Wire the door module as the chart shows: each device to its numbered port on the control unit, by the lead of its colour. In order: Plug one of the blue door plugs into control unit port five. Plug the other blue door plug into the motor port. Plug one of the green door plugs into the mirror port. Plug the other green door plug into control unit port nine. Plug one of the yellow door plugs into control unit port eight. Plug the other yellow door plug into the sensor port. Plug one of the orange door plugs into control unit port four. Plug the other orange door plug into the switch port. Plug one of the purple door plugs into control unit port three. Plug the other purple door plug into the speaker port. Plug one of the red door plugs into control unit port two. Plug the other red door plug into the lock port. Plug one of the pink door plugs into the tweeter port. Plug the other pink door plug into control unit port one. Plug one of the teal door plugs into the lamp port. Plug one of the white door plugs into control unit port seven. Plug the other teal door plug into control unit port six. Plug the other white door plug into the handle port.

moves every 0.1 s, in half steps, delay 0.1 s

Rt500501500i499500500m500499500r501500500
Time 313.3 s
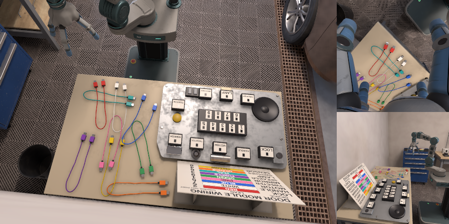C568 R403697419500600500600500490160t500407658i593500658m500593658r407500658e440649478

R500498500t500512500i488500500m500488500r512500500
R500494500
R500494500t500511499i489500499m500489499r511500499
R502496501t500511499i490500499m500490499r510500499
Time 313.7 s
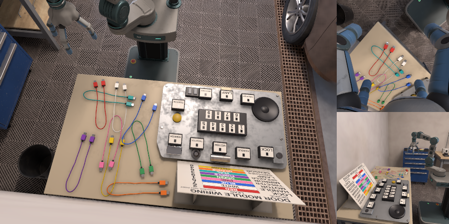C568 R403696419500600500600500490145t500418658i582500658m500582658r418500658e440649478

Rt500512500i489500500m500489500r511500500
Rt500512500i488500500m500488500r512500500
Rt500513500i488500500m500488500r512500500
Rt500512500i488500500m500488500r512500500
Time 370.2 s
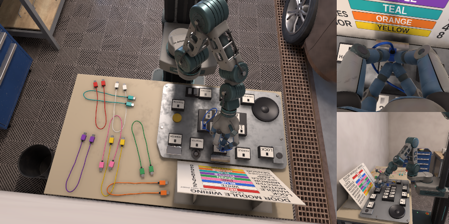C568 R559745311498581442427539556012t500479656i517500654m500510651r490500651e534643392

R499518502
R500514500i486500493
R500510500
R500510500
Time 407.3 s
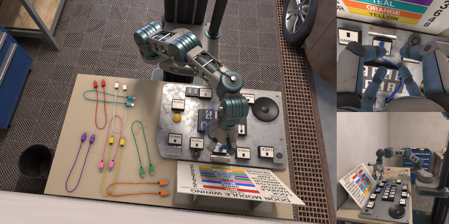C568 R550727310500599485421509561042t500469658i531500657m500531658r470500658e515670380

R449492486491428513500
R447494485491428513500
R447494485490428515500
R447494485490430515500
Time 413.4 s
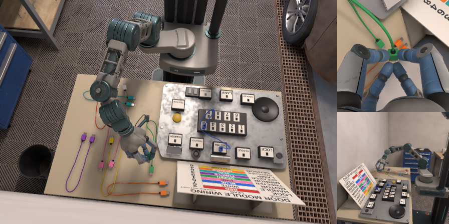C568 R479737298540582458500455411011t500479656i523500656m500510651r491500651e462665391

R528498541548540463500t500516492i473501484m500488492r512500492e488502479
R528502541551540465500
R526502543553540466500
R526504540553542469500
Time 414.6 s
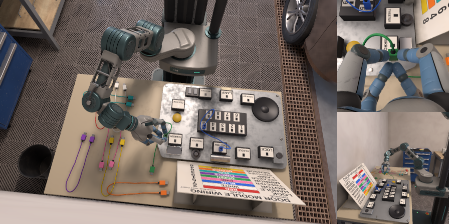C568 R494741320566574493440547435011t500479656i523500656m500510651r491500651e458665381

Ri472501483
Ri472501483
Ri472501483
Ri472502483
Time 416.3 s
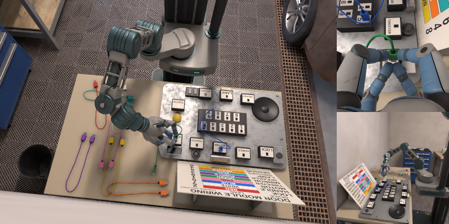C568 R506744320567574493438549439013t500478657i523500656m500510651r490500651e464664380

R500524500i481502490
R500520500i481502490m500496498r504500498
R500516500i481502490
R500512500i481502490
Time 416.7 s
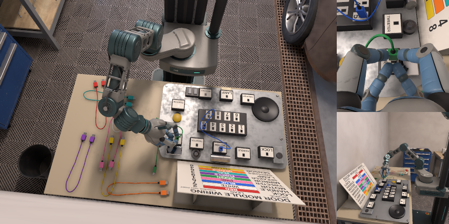C568 R506749320567574493438550439013t500478657i523500656m500511651r490500651e464666379

R500510500i481502490
R500508500i481502490
R500506500i481502490
R499506502501500503500i481502490
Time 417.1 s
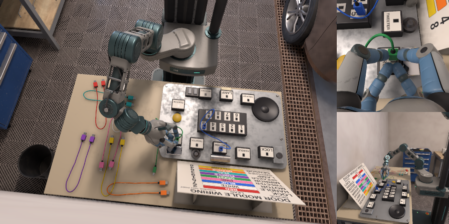C568 R506751319567574492438549439014t500478657i523500656m500511651r490500651e464667379

R499504502503500514500i481502490
R499500502505500525500i481502490
R500500500506500531500i481502491
R498498499505500535500i481502491
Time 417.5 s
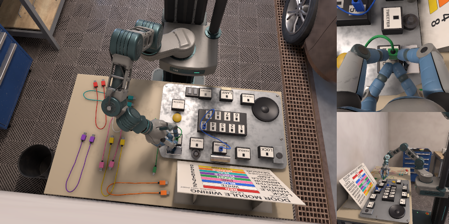C568 R506751320560579493434545439013t500478657i523500656m500511651r490500651e467664380

R497498501505498538500i481502490
R497496501506498541500i481502490
R500496500508498542500i481502490
R500496500506500543500i481502491
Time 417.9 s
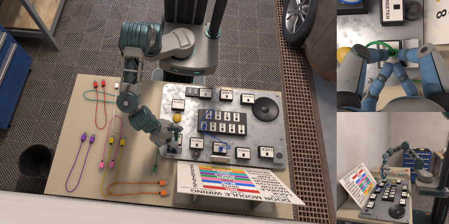C568 R505750320539592497426529440014t500478657i523500656m500511651r490500651e475658383

R503496499505500545500i481502491e557496503
R503494499507498546500t500513494i482500492m500495498r505500498
R506494499507498546500
R507496497506498541500
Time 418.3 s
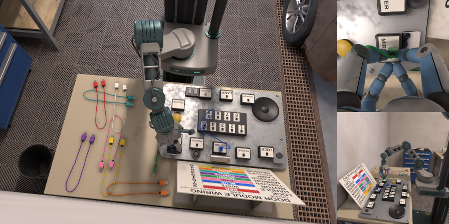C568 R504749320510599502420509440014t500478657i523500656m500511651r490500651e486657383

R504500501502500521500
R499502502499500504500
hold
R500502500498500499500
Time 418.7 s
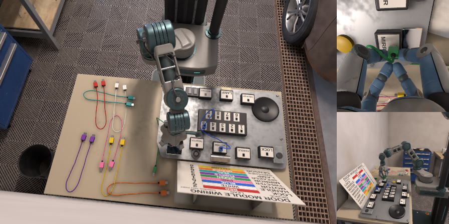C568 R505749320494600504420498440012t500479656i523500657m500511652r490500652e493656382

Rt500511495i482500492
Rt500512495i481500491m500494497r506500497
hold
R500502500502500501500t500511495i482500492m500496498r504500498
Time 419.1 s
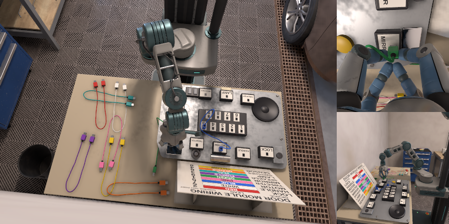C568 R505749320495600503420498440012t500479656i524500657m500511652r490500652e493656382

Rt500512495i481500491m500495497r505500497
Ri480500491m500494497r506500497
hold
Rt500511495
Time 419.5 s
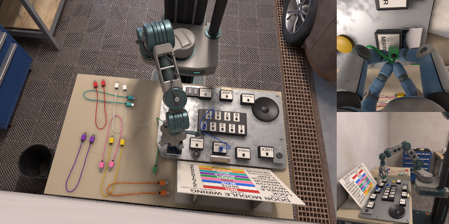C568 R505749320494600504420498440011t500481656i523500657m500511652r490500652e493656382

R497502501498500499500t500517491i471500484m500486491r514500491
R497502501496500495500t500522488i464500478m500479486r521500486
R497504501496500492500t500522487i464500477m500479485r521500485
R497508501498500496500
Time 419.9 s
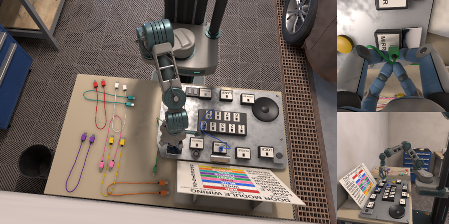C568 R505749320496600503420498440009t500482656i524500657m500509651r491500651e492656383

R498512499
R500516500
R502520501
R502522501
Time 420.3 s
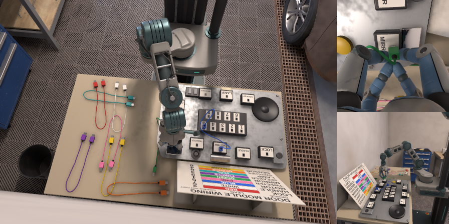C568 R504750319498600501420499440008t500482655i524500657m500509651r491500651e491656383

R502522501
R503524499
hold
R503522499
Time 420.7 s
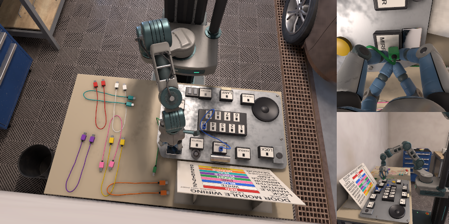C568 R505751320499600501419499441008t500482655i524500657m500509651r491500651e491656383

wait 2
R503522502
hold
R505522503
hold
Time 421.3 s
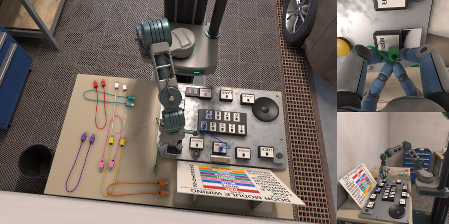C568 R505751320499600501419499441008t500482655i524500657m500509651r491500651e491656383

hold
hold
R504520505
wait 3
R503510502502500501500t500519490i466500480m500483488r517500488
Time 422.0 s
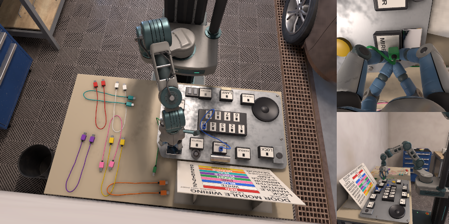C568 R505751320499600500419499441008t500482655i524500657m500509651r491500651e491656383

R500502500500500500500t500508496i480500490m500496497r503500497
R500502500t500495501i498500498m500513504r487500504
R500502500t500490502i504500500m500519506r481500506
R501498498502496501500t500490502i504500500
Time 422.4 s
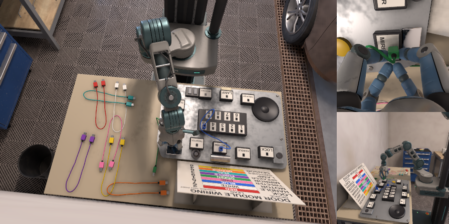C568 R504751320499600500419499441023t500476656i526500657m500519655r482500654e491656384

R499496497500494500500t500492502
R498492496500494500500t500497501
R497492498500494500500t500501500
hold
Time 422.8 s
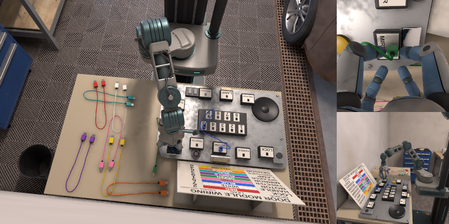C568 R504749319499600500422499438039t500470658i529500657m500528657r472500657e491656384

Rt500507499i494500500m500494500r506500500
Rt500513500i488500500m500488500r512500500
R503500499t500512500i488500500
R506500499t500506498i491500497m500492497r508500497
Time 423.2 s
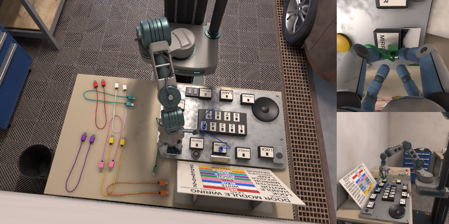C568 R504749319499600500422499437025t500477659i524500659m500521658r479500658e491656384

Rt500518491i473500487m500478489r522500489
Rt500525486i463500478m500470481r529500481
Rt500524488i466500480m500477486r522500486
R500502500t500522488i467500481m500482488r518500488
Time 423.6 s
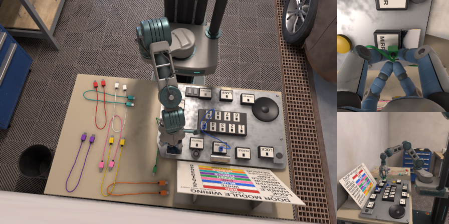C568 R505749319499600500422499438011t500479658i523500659m500509653r491500653e491656384

Rt500521489i468500482m500483489r517500489
Rt500520490i469500483m500484490r516500490
Ri470500483
hold
R500502500497500501500i471500484m500485491r515500491
R501502503496500499500t500519490
R501504503494500498500
R499508502t500519491
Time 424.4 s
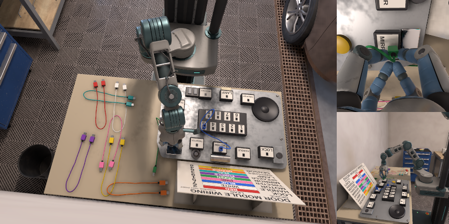C568 R505749319499600498422498438011t500479658i523500659m500509654r491500653e491655385

R500512500499500502500
R502516501
R502520501
R502522501
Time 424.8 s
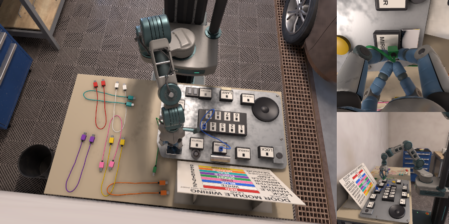C568 R505749319499600496422497438011t500479658i523500659m500509654r491500653e491655386

R503522499
R503518499
R503520499
hold
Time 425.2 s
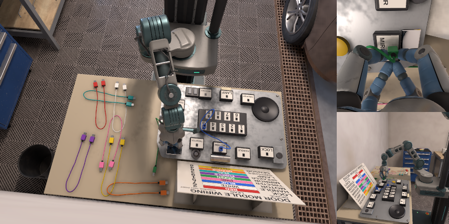C568 R505751319500600496422497438011t500479658i523500658m500509654r491500653e491655385

hold
R501510498
R500502500
R500498500
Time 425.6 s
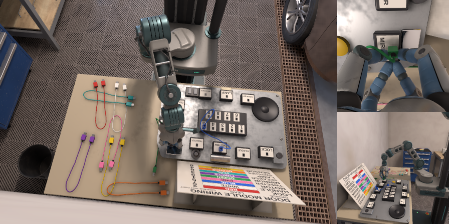C568 R505750320500600496422497438011t500479658i523500658m500509654r491500653e490655386

R501496498
hold
hold
Rt500517492i475500487m500489493r511500493
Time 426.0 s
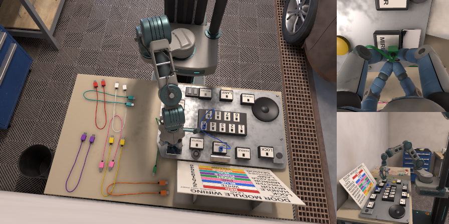C568 R505750319499600497422497438011t500479658i523500659m500509654r491500653e491655385

Rt500507496i487500493m500501499r499500499
Rt500496499i501500498m500515503r485500503
Rt500492499i506500499m500519504r481500504
Rt500492499i506500499
Rt500494500i505500500
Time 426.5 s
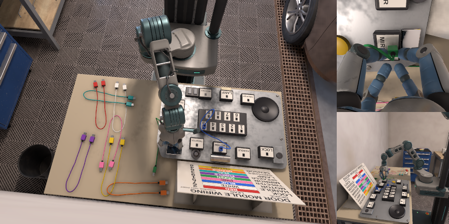C568 R505750319499600497422497438027t500475657i526500658m500521656r480500656e491655385

R499500502t500498500i502500500
hold
Rt500501500
hold
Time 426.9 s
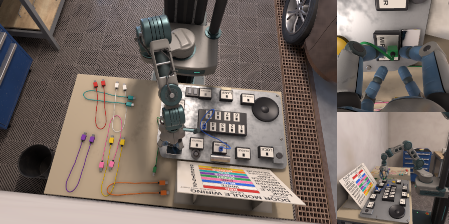C568 R505750319499600497422497438040t500470657i530500658m500529658r471500658e491655386

hold
R500486500497500498500t500499500i501500500m500501500r498500500
R500468500492500497500
R499434502485500497500m500501500
R497410501479498495500
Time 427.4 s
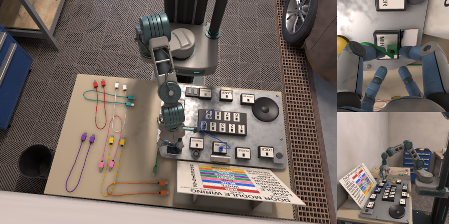C568 R505747319500600494422496438041t500470657i530500658m500530658r470500658e490653388

R490406486470484498500
R477420467463468504500t500504500i496500500m500497500r504500500
R470450452462456513500t500504498i493500497m500492497r508500497
R465474445464450521500t500503500i497500500m500497500r503500500
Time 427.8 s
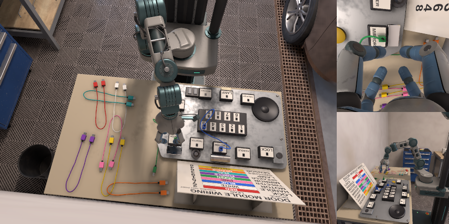C568 R502727314503595470432480429038t500471657i529500657m500529658r471500658e486647403

R465492442468448529500t500504499i493500497m500492497r507500497
R465502442472448534500t500500501i501500501m500502501r498500501
R467514443475448539500t500502499i495500498m500495498r505500498
R467526446479448541500t500498501i503500502m500504502r497500502e500520476
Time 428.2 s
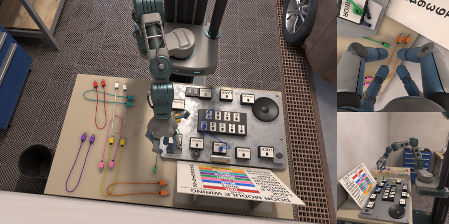C568 R495725303499588452464455418029t500475656i524500656m500523656r476500656e485647403

R473540455484450545500e504522473
R476552464488450545500e506522467
R485558473494450547500e508524467
R489564480497450547500m500501500r499500500
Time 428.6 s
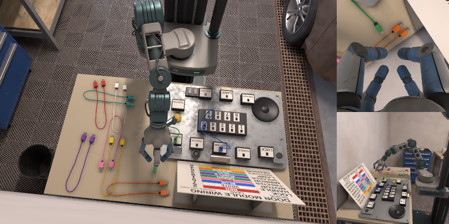C568 R488733292492580440518442420034t500473657i526500657m500526658r474500658e486652395

R495568489500456542500
R497570493503464534500
R499556494504478522500
R498536499503490509500
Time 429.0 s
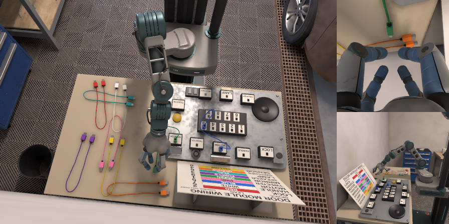C568 R487747290488578438555453431035t500473657i527500658m500527658r473500657e487657389

R499516502503498502500
hold
hold
hold
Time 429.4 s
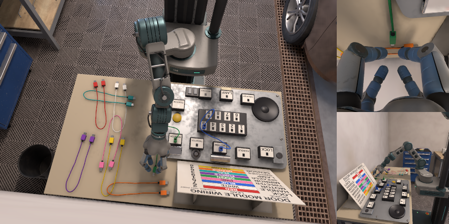C568 R487750290488579439558456431035t500473657i527500658m500527658r473500657e488658388

R499512494500502500500
R499526487
R499534487500502500500
R498534492502502501500
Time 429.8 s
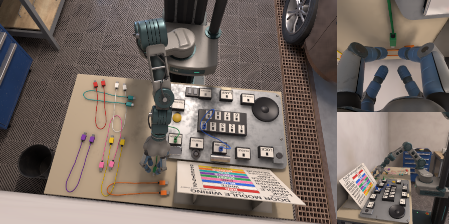C568 R486754288487579440557456431035t500473657i527500658m500527658r473500657e488660384

R498530496
R499526497
R500520500
R502512501t500506500i494500500m500494500r506500500
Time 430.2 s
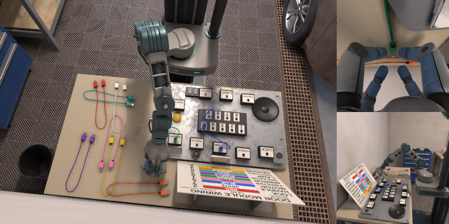C568 R486760287486579440557457430035t500473657i527500658m500527658r473500657e489663381

R501508503t500504500i497500499m500497499r503500499
R502506504t500508497i487500495m500487495r512500495
R501504506t500505500i495500500m500495500r505500500
Rt500499501i502500501r502500501
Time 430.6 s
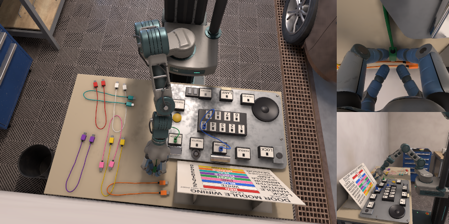C568 R486762288486579440557457430021t500479656i520500656m500519655r481500655e489663381

Rm500500502r500500502
Rm500497501r503500501
R500502500t500508497i488500495m500491496r508500496
Rt500516493i477500489m500481489r518500489
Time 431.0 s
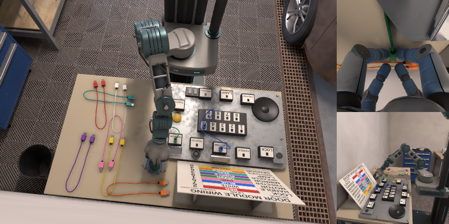C568 R486762288486579440557457430022t500477658i523500657m500518657r482500657e489663381

Rt500520489i470500483m500475483r525500483
Rm500481487r519500487
Rr517500489
hold
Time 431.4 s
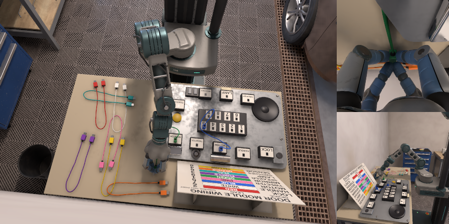C568 R486762288486579440557457430009t500481656i518500656m500510653r490500652e489663381

R500492500497500501500
R500480500496500499500
R502454504493498503500
R504424508493490507500
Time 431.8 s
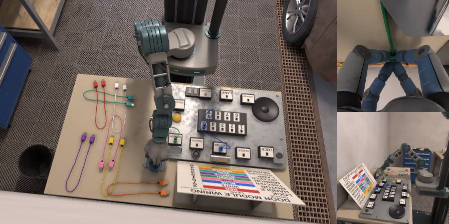C568 R486759288486578439557455431009t500481656i518500656m500510653r490500652e489662382

R515402517492476519500
R526396530495462535500
R536406542500452546500
R545422551502448550500
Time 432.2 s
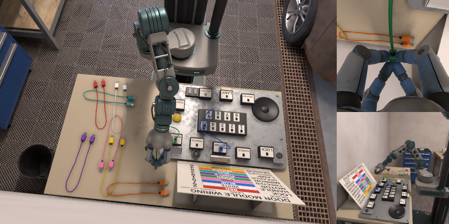C568 R491736294486572432581468450009t500481656i518500656m500510653r490500652e489651397

R549442556505446549500
R553456561506446551500
R554468562506444551500
R556476563508444549500
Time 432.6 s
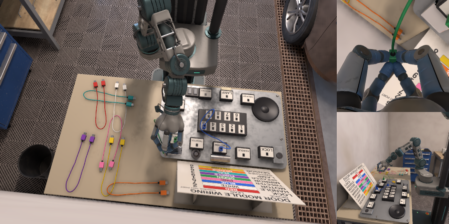C568 R501727305488569429598498481009t500481656i518500656m500510653r490500652e490646407

R555484565508444549500
R555490565506444548500e495494543
R556496563507442546500
R553498564507442546500
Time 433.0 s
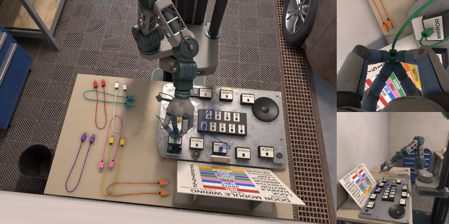C568 R512723318493569428592532522009t500481656i518500656m500510653r490500652e488643417

R553500561507442546500
R553502561507442546500
R553502561506444548500
R553504561506444548500
